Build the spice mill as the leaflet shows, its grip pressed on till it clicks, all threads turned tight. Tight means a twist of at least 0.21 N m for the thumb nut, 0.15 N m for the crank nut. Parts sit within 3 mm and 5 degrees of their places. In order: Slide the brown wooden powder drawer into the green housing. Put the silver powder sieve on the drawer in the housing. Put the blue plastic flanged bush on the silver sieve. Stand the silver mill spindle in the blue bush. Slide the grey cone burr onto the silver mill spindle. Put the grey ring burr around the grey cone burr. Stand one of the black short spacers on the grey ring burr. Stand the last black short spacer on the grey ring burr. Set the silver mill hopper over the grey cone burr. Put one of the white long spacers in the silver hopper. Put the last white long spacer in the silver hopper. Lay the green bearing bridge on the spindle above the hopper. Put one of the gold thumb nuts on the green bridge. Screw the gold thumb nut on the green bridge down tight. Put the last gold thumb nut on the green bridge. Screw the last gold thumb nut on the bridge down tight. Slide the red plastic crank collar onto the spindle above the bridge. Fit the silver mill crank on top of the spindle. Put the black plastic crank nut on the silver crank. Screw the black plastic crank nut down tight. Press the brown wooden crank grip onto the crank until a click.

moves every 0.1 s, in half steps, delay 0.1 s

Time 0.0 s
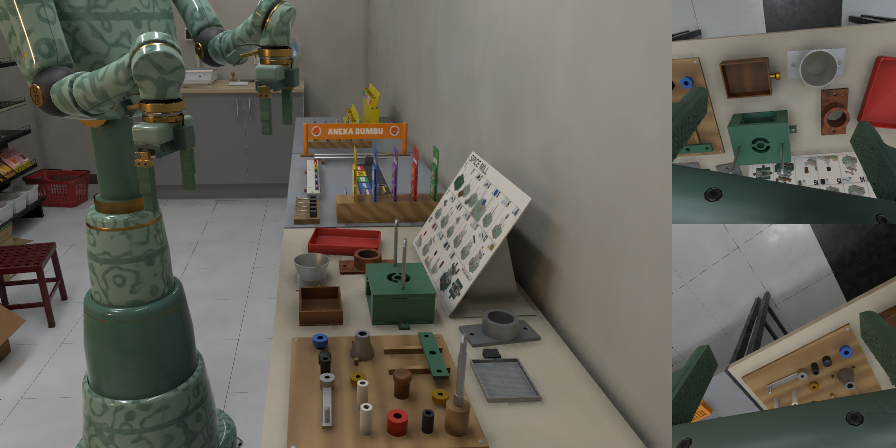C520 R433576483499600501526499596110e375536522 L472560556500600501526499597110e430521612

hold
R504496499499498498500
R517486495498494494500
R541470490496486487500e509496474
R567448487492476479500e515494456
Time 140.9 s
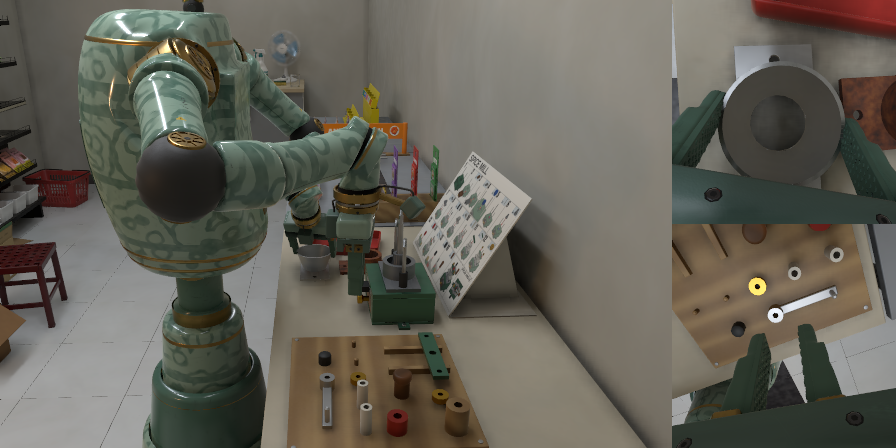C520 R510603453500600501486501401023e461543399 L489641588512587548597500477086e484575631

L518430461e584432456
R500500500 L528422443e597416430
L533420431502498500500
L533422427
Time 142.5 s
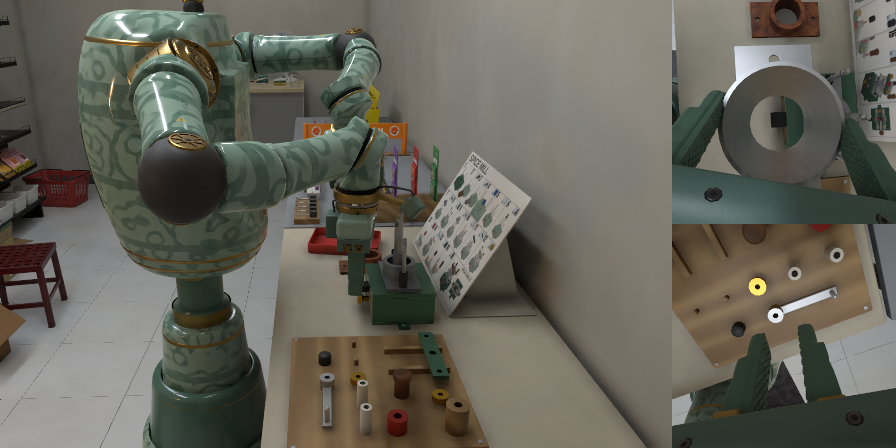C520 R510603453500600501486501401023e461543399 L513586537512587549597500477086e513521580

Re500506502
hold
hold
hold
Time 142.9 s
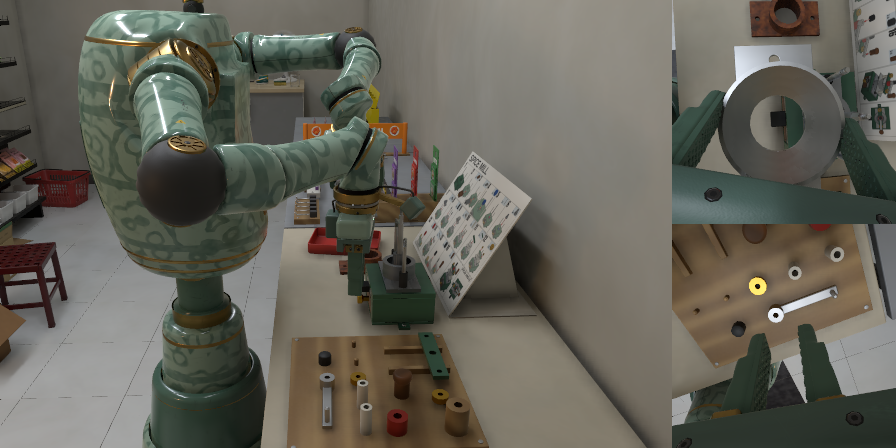C520 R511603453500600501486501401023e461544399 L513586537512587548597499477086e513521581

hold
hold
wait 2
L530498503
L560498505
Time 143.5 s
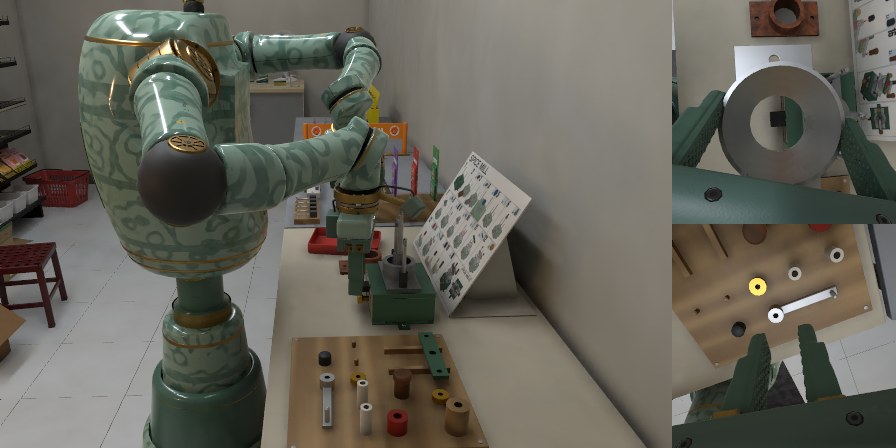C520 R510603453500600501486501401023e461544399 L514586537512587548597499477086e513521581

L578500505e502522506
L584500504500500500500e502532500
L574500505e500520498
L558506504e500508490
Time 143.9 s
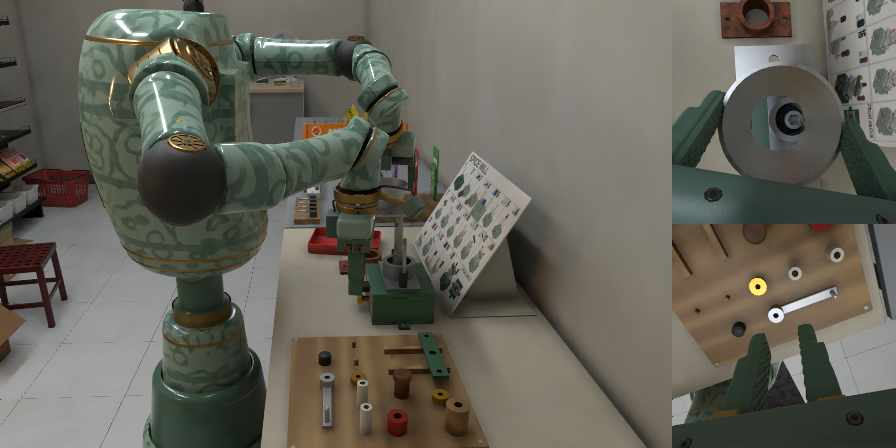C520 R510603453500600501486501401023e461544399 L531586538511587549598501478086e513525582

L534522501500500498500
L512542501
L502548500
L498550500
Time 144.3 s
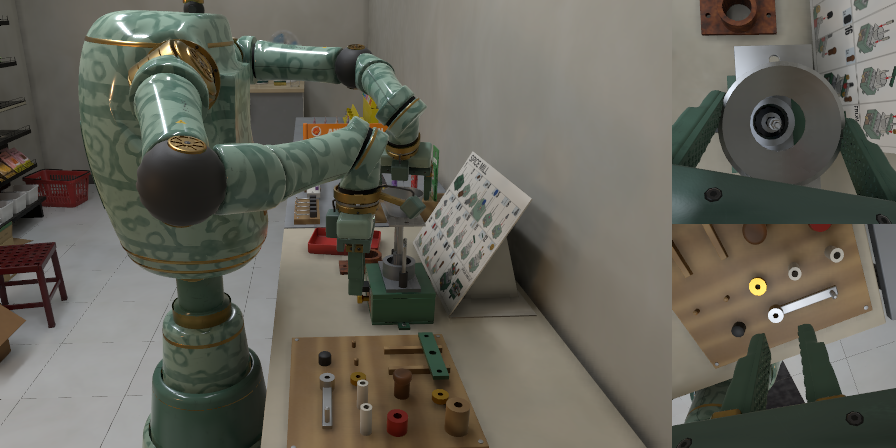C520 R510603453500600501486501401023e461544399 L537593539511586549598500478086e513530580

L498536500
L498520500
hold
hold
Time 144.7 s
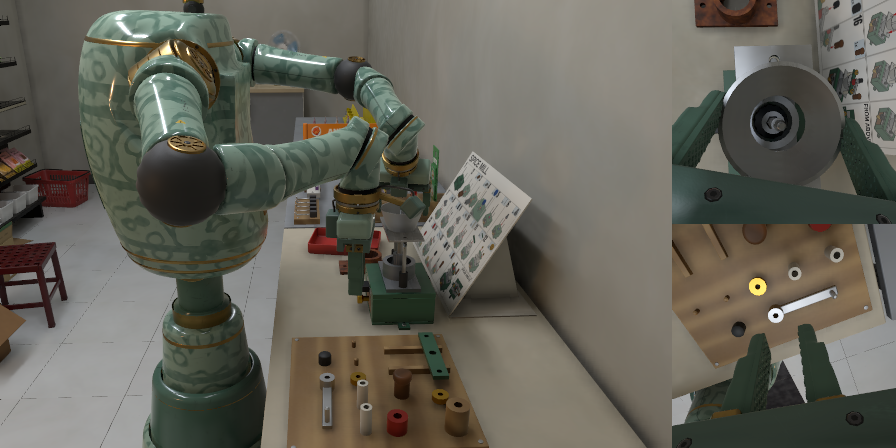C520 R510603453500600501486501401023e461544399 L537600539511586549598500478086e512536580

hold
L498516500
L498530500
L500522500
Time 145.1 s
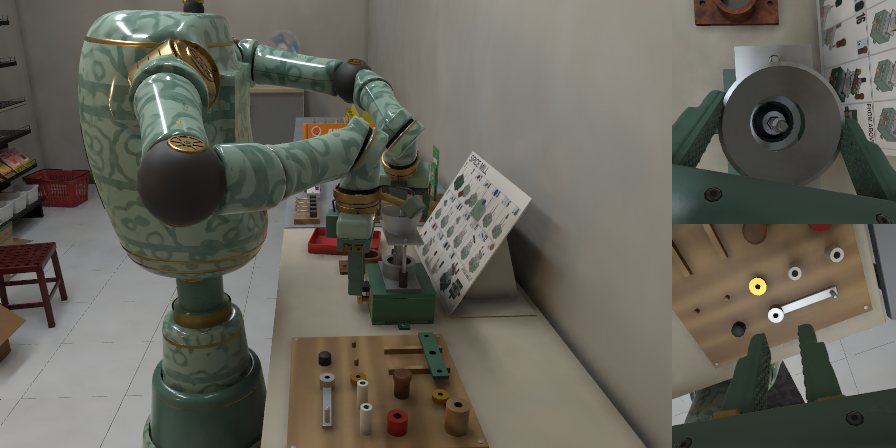C520 R510603453500600501486501401023e461544399 L537603539511586549598500478086e512539579

hold
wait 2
L500504498
L502502496500498500500
hold
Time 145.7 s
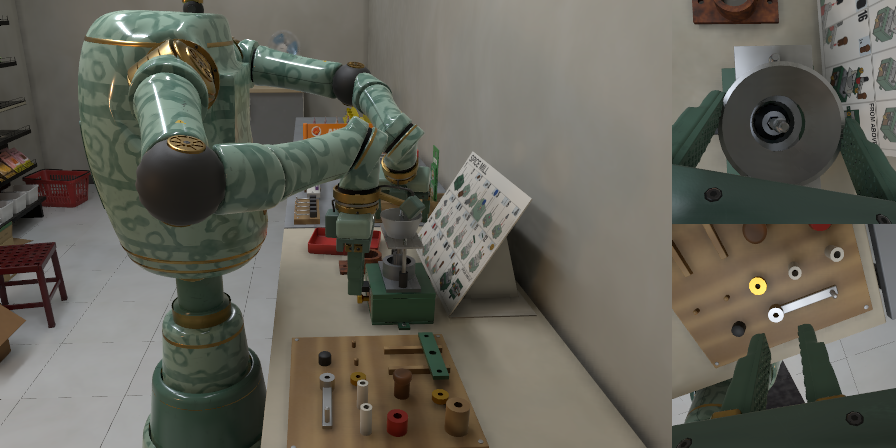C520 R510603453500600501486501401023e461544399 L537604538511586549598500478086e512540579

L504496500500498500500
L504496504
L502496506
hold
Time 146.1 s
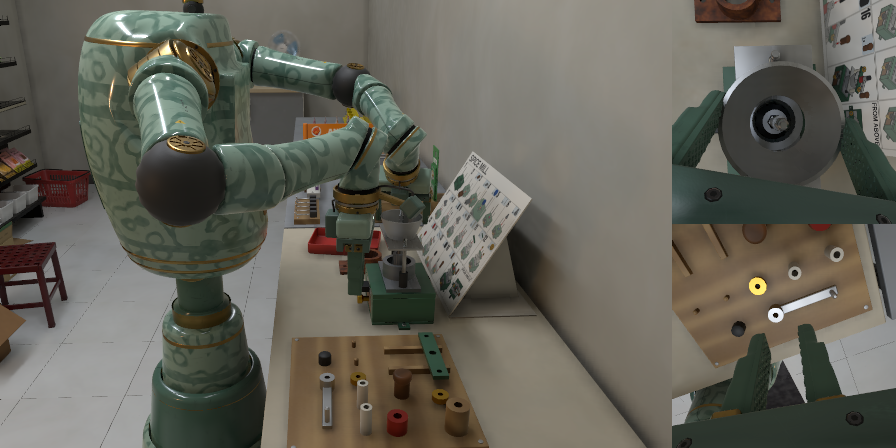C520 R510603453500600501486501401023e461544399 L537604538509586549598502479086e511540579

L500496506500500498500
L498498504502502498500
L496498502502502498500
L496498500502502500500
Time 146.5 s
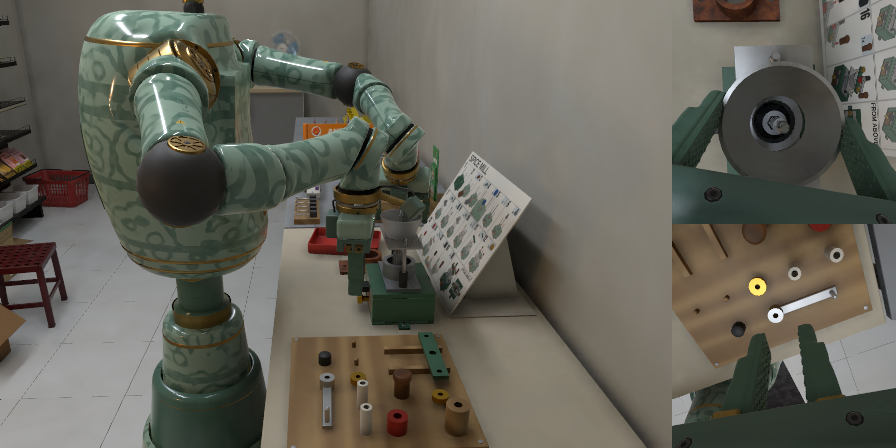C520 R510603453500600501486501401023e461544399 L536604539511586549597500478086e512539580

L496496498500502500500
L498496496
hold
L500498496
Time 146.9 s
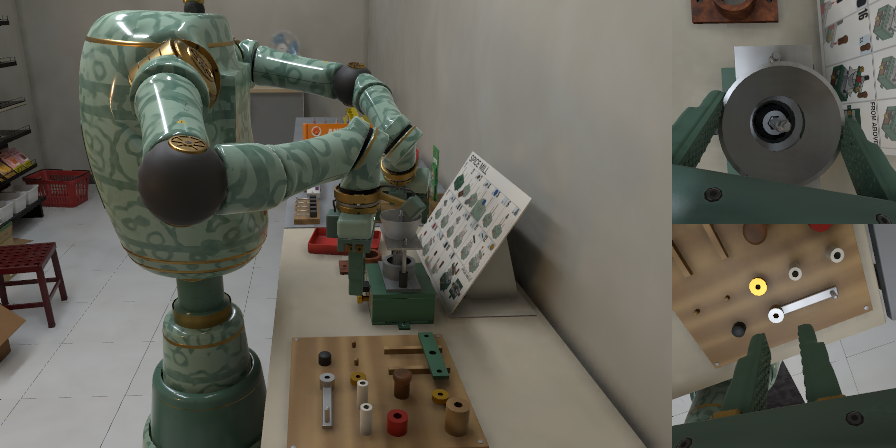C520 R511603453500600501486501401023e461544399 L536603538512586549597500477086e512539579

L502500498
L502500500500498500500
L500500502
hold
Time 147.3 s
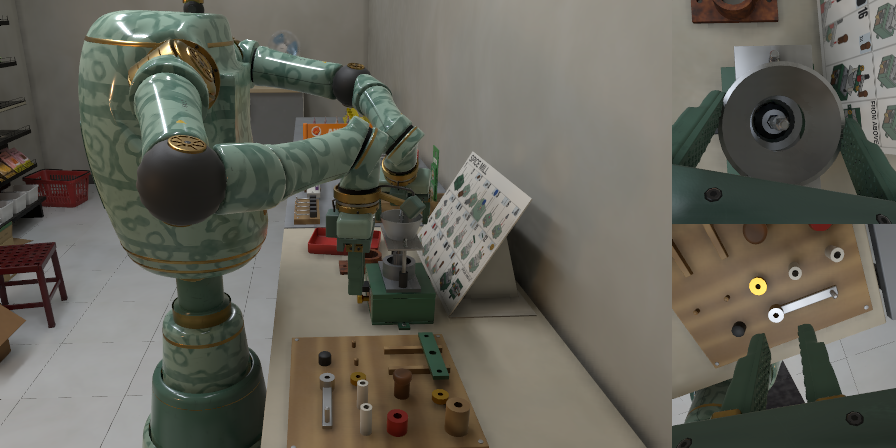C520 R510603453500600501486501401023e461544399 L537604538511586549597501477086e511540579

hold
hold
L498520500
L498540500
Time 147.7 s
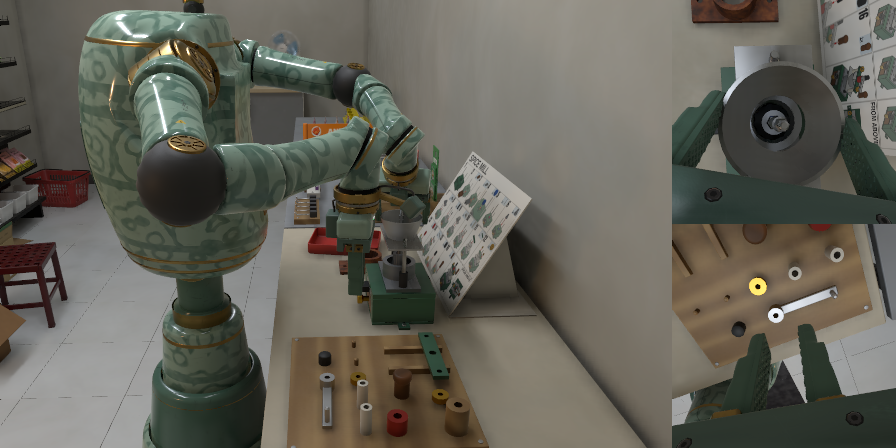C520 R510603453500600501486501401023e461544399 L537606538511586549598500478086e511541579

L500548500e488544495
L500546500
L498536500
L498524500
